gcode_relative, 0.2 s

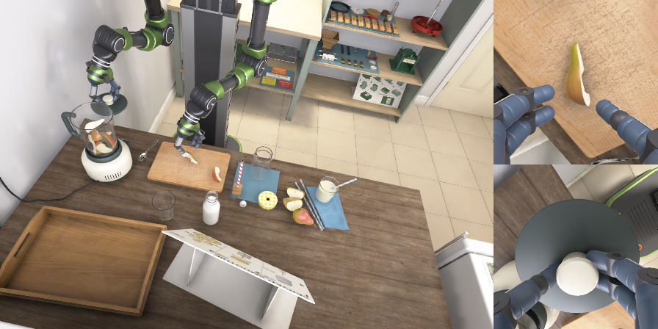R 366 -295 183, 0 0 -100, -86 50 0, 23, tips 0 -21 144, 12 18 146, -12 20 145. L 434 46 76, 0 0 -100, 79 -62 0, 40, tips 0 29 146, 12 -29 146, -12 -28 146. Base. Camera 1220 289 1010, -63 0 -78, -15 98 12

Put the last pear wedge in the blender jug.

T1 G91 G1 X0.0 Y0.0 Z0.0 A0.0 B0.0 C0.0 S8.0
T2 G91 G1 X-0.6 Y0.6 Z-19.6 A0.0 B0.0 C0.0 S31.5
T2 M100 (thumb) 0.0 -4.4 0.0
T2 M100 (index) 0.0 2.0 0.0
T2 M100 (middle) 0.0 2.7 0.0
